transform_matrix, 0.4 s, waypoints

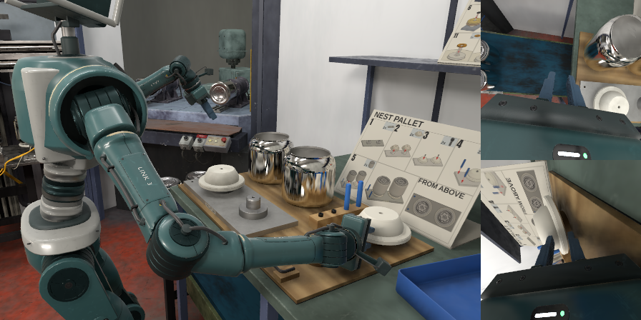R 582 -437 47, 88 36 -31, -28 -11 -95, 27. L 502 270 218, 52 -6 -85, -11 -99 1, 24. Base. Camera -56 -995 497, 45 84 -31, 88 -47 0
right matrix: 0.378 -0.283 0.881 0.582 -0.926 -0.113 0.360 -0.437 -0.002 -0.952 -0.305 0.047; gripper: 0.027
left matrix: 0.846 -0.107 0.523 0.502 -0.088 -0.994 -0.061 0.270 0.526 0.005 -0.850 0.218; gripper: 0.024
base: 0.000 0.000 0.000

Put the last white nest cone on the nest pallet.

right matrix: 0.379 -0.185 0.907 0.587 -0.926 -0.073 0.371 -0.436 -0.002 -0.980 -0.199 0.056
